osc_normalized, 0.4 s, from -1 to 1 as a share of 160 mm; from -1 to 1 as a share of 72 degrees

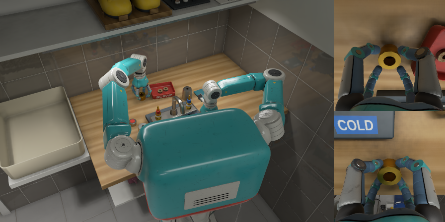R 326 -158 839, 0 -1 -100, -53 -85 1, 35, tips 0 -24 123, 24 0 123, 0 25 123, -25 0 123. L 603 121 849, -2 -1 -100, 84 -53 -1, 46, tips 0 29 123, 30 0 123, 0 -30 124, -31 0 123. Base. Camera -542 255 1857, 69 -17 -70, -24 -97 0

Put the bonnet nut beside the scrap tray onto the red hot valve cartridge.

[0.000, 0.000, 0.000, 0.000, 0.000, 0.000, 0.67, 0.000, 0.000, 0.000, 0.000, 0.006, 0.000, 0.000, 0.000, 0.000, 0.000, 0.000, 0.000, 0.000, -0.004, -0.058, 0.000, 0.000, 0.000, 0.63, 0.000, -0.008, 0.001, -0.026, 0.000, -0.003, 0.000, 0.025, -0.002, 0.043, 0.000, -0.003, 0.000, 0.000, 0.000]
